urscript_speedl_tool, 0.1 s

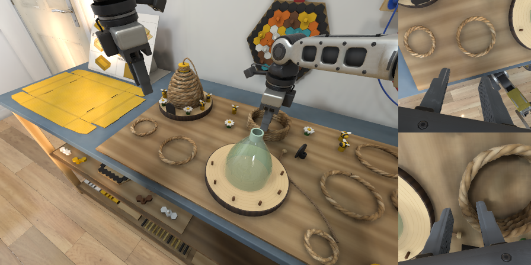R 200 345 426, 0 100 0, 49 0 87, 32. L -123 191 371, 10 99 6, 53 0 -85, 40. Base. Head 10 42. Camera 420, 0 67 74, 100 0 0

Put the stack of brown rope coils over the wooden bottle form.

speedl(in_tool([0.003, 0.001, 0.112, 0.00, 0.00, 0.00]), a=5) # right
rq_move(181) # right
speedl(in_tool([0.000, 0.000, 0.000, 0.00, 0.00, 0.00]), a=5) # left
rq_move(163) # left
set_base([0.000, 0.000, 0.00])
set_head([0.00, 0.00])
